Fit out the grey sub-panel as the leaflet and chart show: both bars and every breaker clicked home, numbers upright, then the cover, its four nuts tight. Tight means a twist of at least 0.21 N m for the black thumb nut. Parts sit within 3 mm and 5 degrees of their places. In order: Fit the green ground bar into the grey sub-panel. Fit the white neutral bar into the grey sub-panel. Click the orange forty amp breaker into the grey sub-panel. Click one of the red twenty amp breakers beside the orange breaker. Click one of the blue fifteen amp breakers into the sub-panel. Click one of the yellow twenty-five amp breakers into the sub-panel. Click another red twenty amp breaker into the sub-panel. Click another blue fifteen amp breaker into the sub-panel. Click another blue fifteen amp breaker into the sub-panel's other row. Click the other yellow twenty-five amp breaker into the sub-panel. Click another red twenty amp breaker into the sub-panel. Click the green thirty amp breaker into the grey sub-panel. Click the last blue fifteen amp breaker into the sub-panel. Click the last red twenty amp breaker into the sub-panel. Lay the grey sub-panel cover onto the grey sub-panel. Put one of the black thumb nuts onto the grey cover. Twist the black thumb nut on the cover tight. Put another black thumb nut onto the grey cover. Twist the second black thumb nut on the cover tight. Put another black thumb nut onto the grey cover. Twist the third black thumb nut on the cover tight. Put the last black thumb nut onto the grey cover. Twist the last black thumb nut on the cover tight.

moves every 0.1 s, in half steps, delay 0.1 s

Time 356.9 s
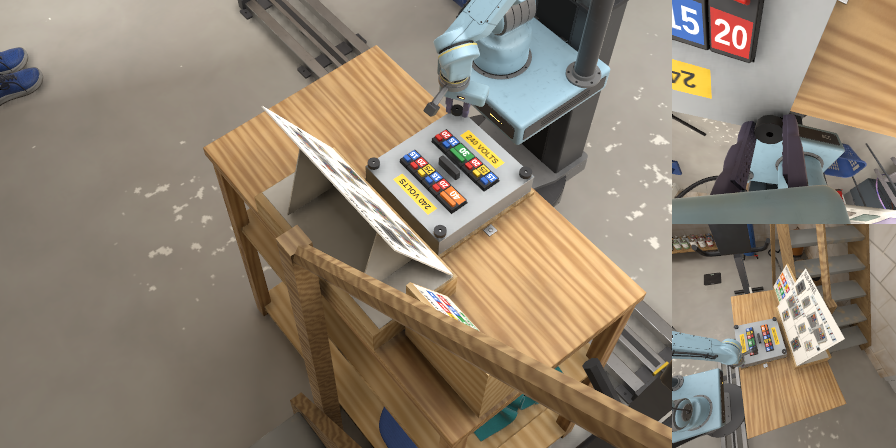C556 R546883579500600500409500543032e598781615

R502502499500496500500
R497502497500478500500
R491502495500454500500
R490500491500424500500
R496500486498398501500
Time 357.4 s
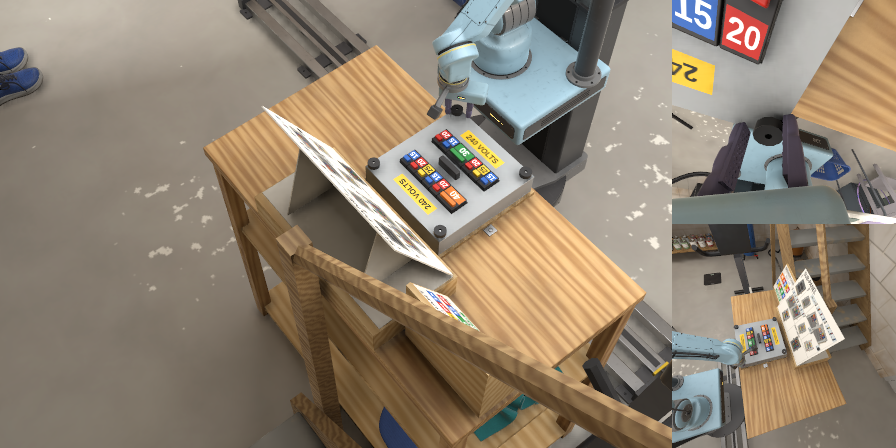C556 R545884578500600500404500526036e596780615

R502500484498386501500
R506498484501384502500
R509498485501386502500
R512500488500386500500
R514500492500388500500
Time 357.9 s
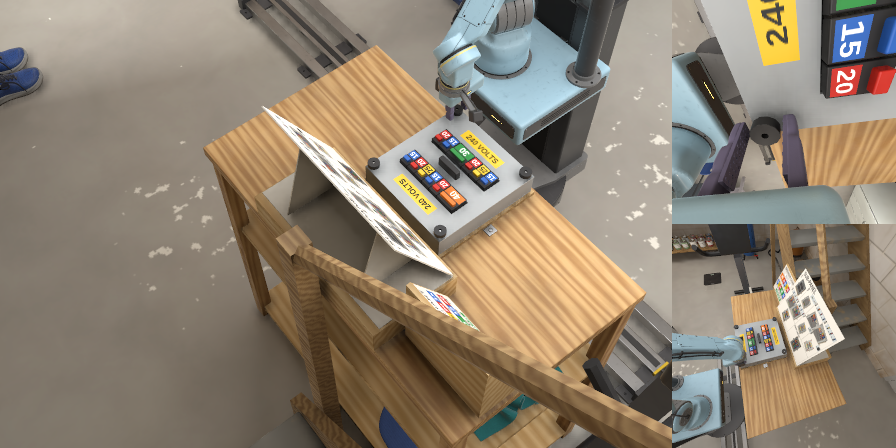C556 R546883574500600500429500429036e587778620

R517500495501388502500
R519500498501386502500
R518500501500386500500
R515500504500386500500
R513500510501390502500
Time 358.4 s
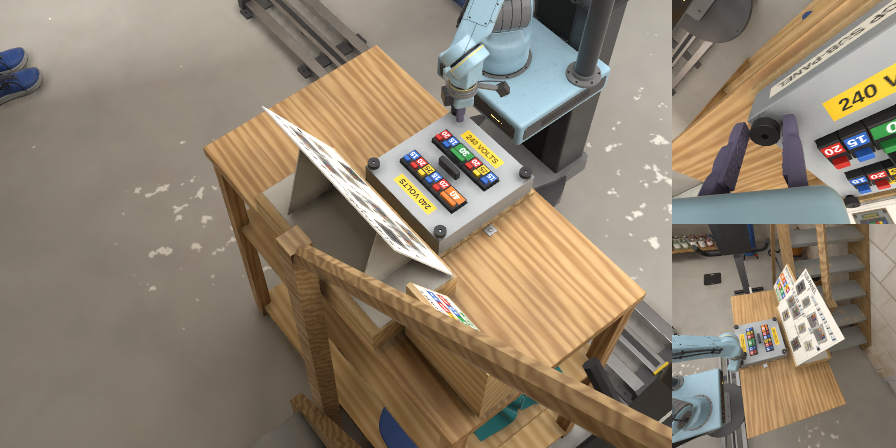C556 R550884573500600500529500404036e583777624

R512500512501394502500
R510500513500394500500
R506500515500396500500
R503500516500400500500
R499500513500408500500
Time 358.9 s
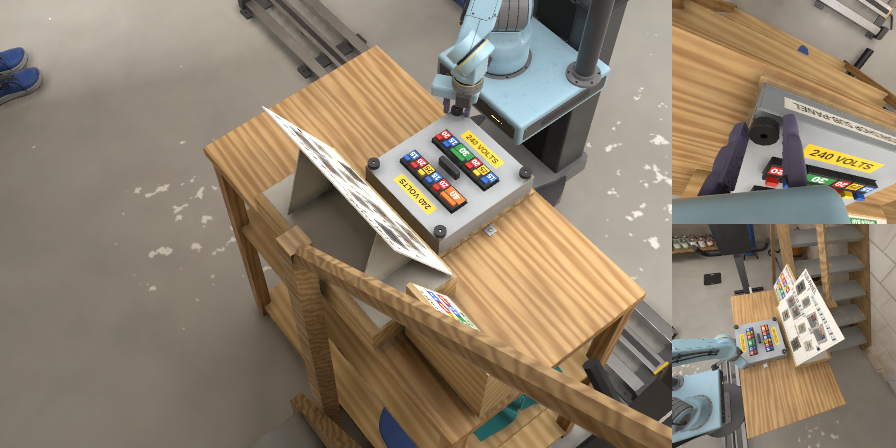C556 R553884576500600500597500476036e581776629

R492500508501424502500
R491500504501450502464
R495500502500476500500
R498500501
hold
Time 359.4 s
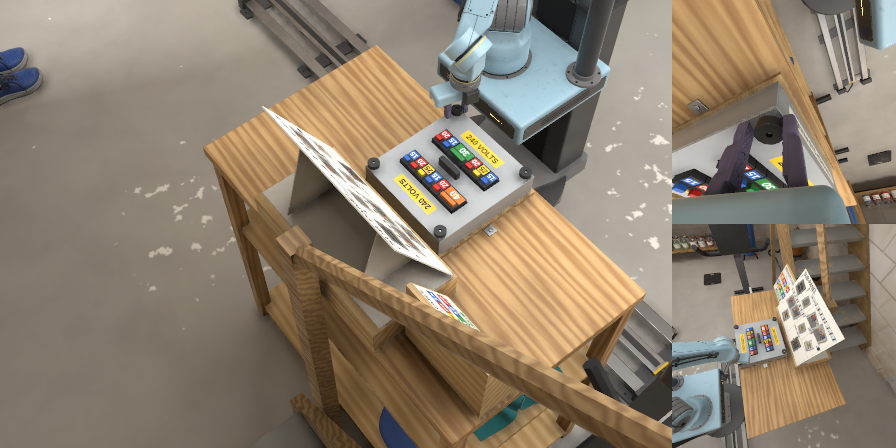C556 R552884578500600500594500535026e579775630

hold
hold
R500500500500512500500
R500500496500542500500e510500493
R501500493500570500500
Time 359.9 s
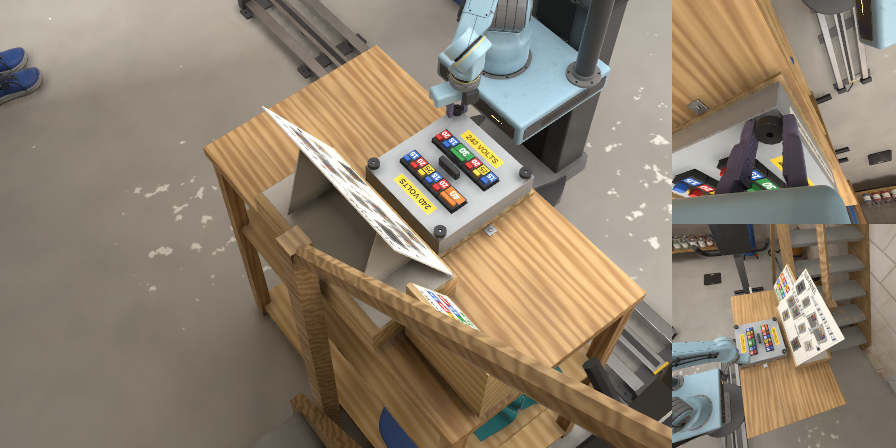C556 R552884578500600500595500531025e579775630

R500500491499588498500
R498500490499598498500
R496500491499602498500
R494500492499604498500
R492500492499608498500
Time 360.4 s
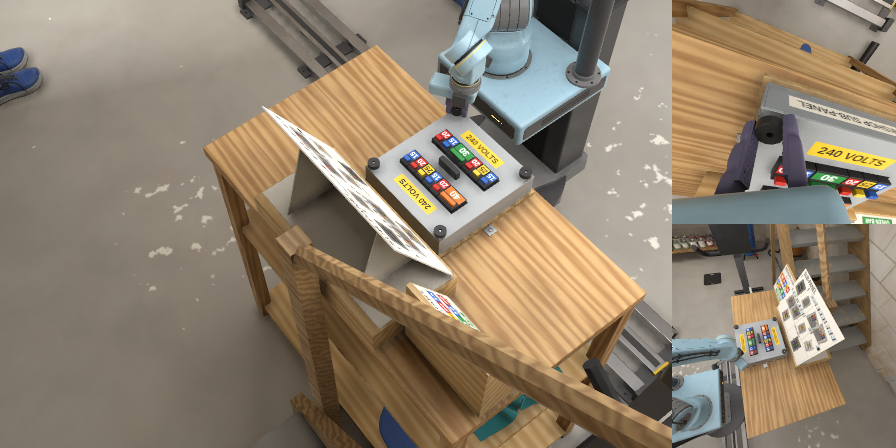C556 R552884576500600501588501452025e582776627

R491500493497610499500
R489500496497610499500e513504485
R488500498497610499500
R489500500497612499500
R488500503497614499500
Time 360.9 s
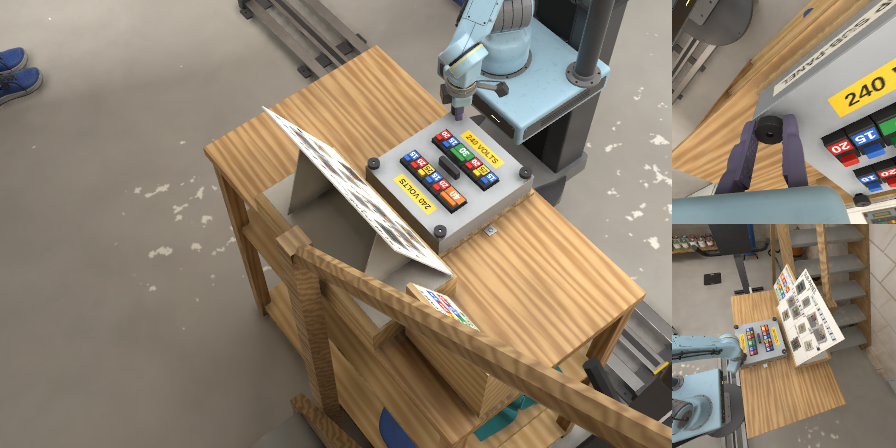C556 R549884574500600501503501400025e584777623

R490500507497616499500
R491500508499616498500e521504489
R493500509499604498500
R495500509499588498500
R498500505499562498500
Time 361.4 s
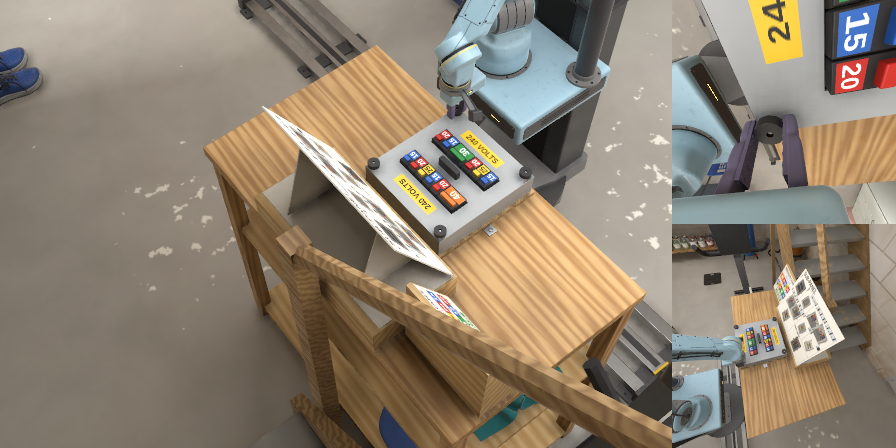C556 R546884576500600500415500448025e589778620

R499500503500528500500
hold
hold
R499502503500530500500
R500502504500550500500
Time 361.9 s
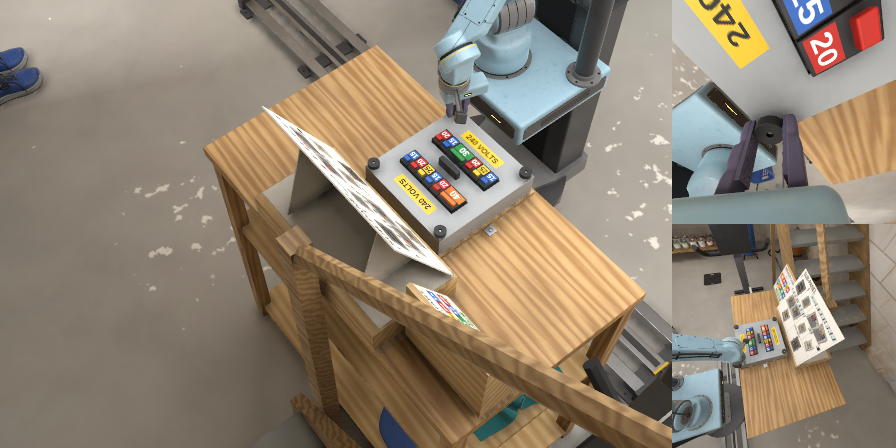C556 R546884576500600500404500472025e590778619

R500500504500538500500
hold
hold
R502500499500502500510
hold
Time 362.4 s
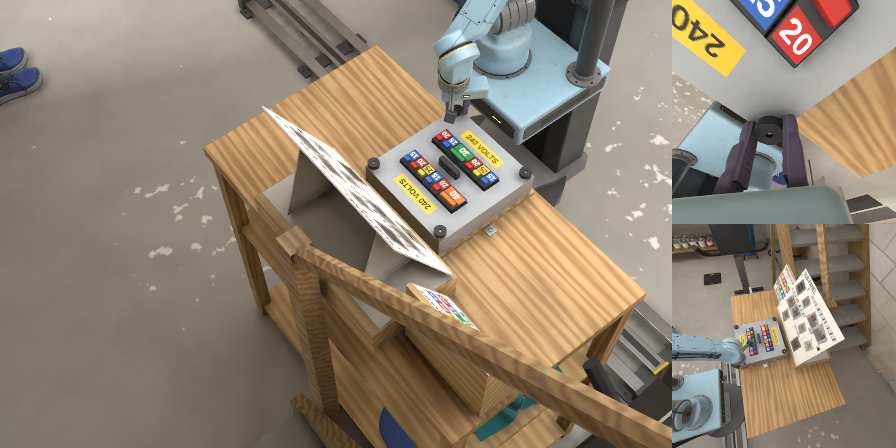C556 R546884577500600500400500495026e592779618

hold
hold
R503500501
R500498500
R498494501
R496476500500500500500
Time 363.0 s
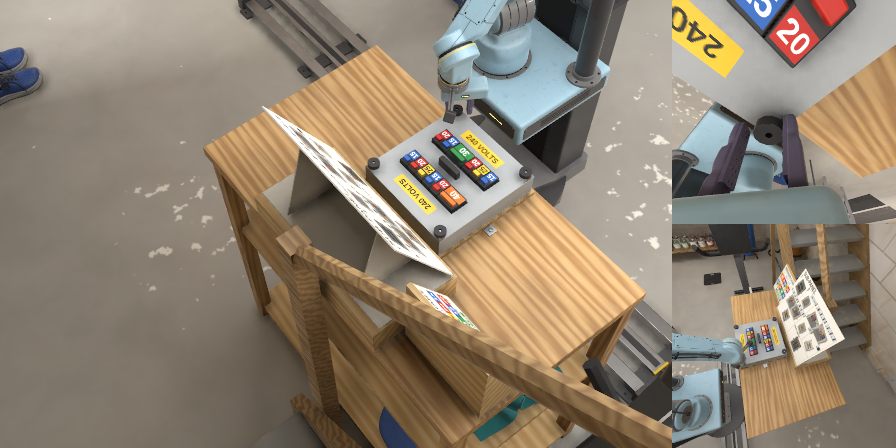C556 R545883577500600500400500496036e592779618

R496454500500500500516
R498426501
R503404501500500500532
R503398501
R503406501502500499509
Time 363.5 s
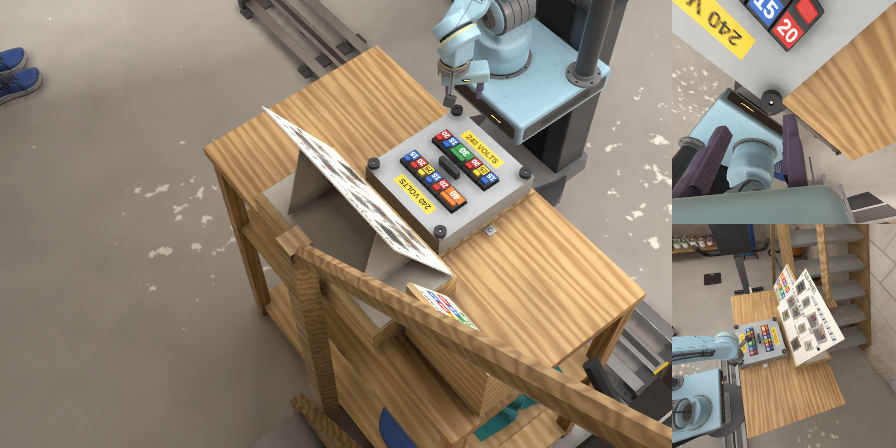C556 R545868577500600500400500496063e588775633

R503432501
R503458501500500500500
R502480499
hold
hold
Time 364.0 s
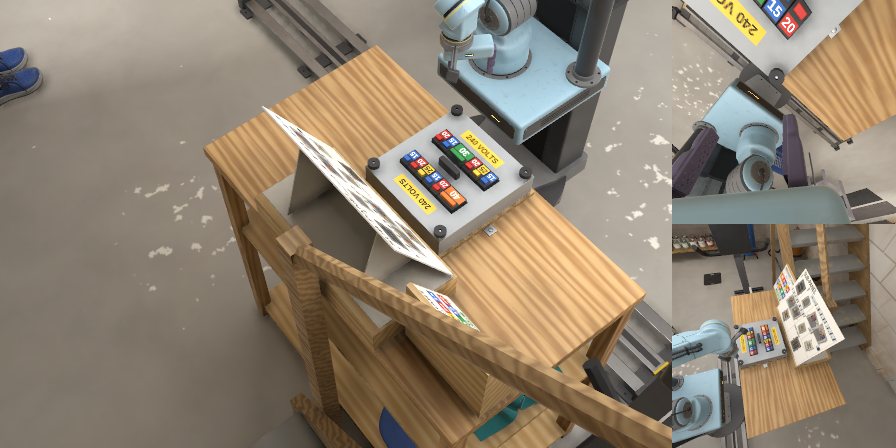C556 R546851577500600500400500496072e579773647

hold
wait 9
R500498500
hold
hold
hold
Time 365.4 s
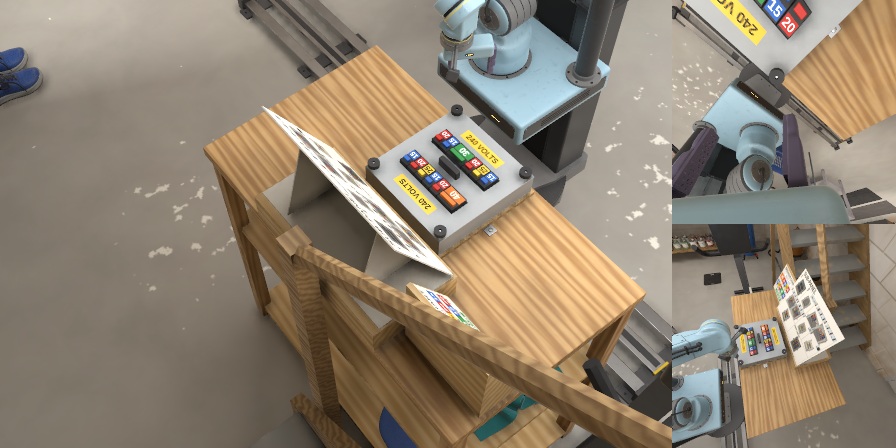C556 R546851577500600500400500496072e579773647

done
